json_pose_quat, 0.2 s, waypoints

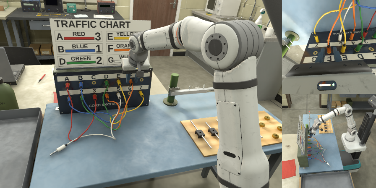R 663 95 1041, 42 -3 -91, 6 100 0, 27. Base. Camera -108 362 1464, 79 -33 -52, -34 -94 8
{"arm": {"position": [0.663, 0.095, 1.041], "rotation": [0.213, 0.031, 0.977, -0.007], "gripper": 0.027}, "base": [0.000, 0.000, 0.000]}

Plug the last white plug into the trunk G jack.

{"arm": {"position": [0.640, 0.116, 1.057], "rotation": [0.213, -0.033, 0.977, 0.006]}}
